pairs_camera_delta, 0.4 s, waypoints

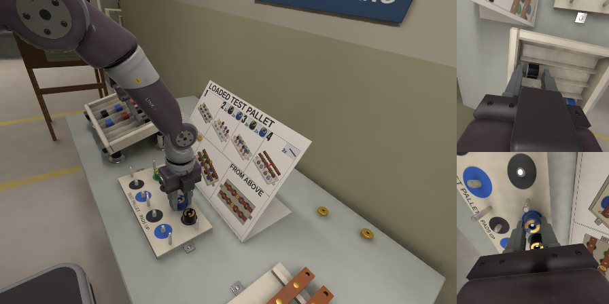R -130 135 621, -11 81 57, 80 -26 54, 32. L -295 -131 800, 23 80 55, -80 48 -36, 40. Base. Camera 514, 11 -81 -57

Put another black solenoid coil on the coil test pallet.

R: position x=+0 y=+1 z=+0 rotation rx=+0.0 ry=-0.1 rz=+0.1 grip=+25 | L: position x=+0 y=+0 z=+0 grip=-40 | base forward=+0 left=+0 turn_left=+0.0
